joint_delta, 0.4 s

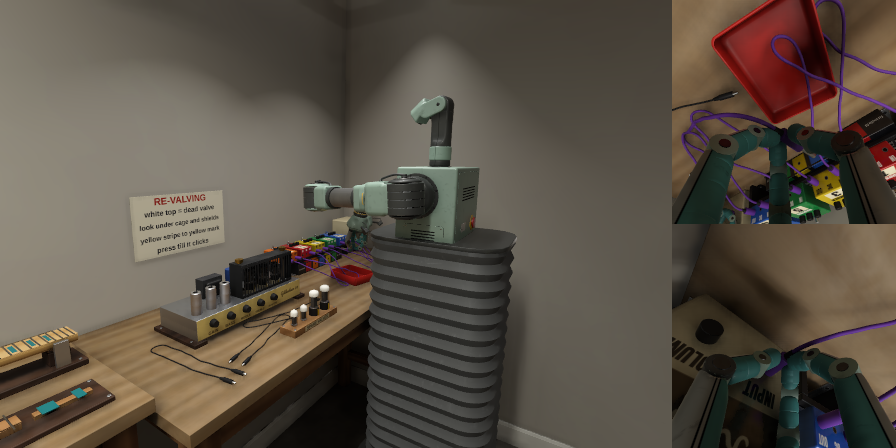R joints 93 55 -117 56 -90 69 57, 588 -530 65, 20 4 -98, -19 98 0, 6, tips 0 -12 144, 7 8 143, -3 9 143. L joints 86 -11 -92 92 -143 108 147, 420 -173 121, 24 -5 -97, 19 98 0, 7, tips 0 12 145, 7 -9 143, -4 -9 143. Torso joints 422. Base. Camera -312 1092 482, 53 -83 -17, -84 -54 1

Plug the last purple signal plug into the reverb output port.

R500505502506500496499523t500524484i475482477m523480476 L500500500500500500500513t500475485i476519479m521520479 B500500500
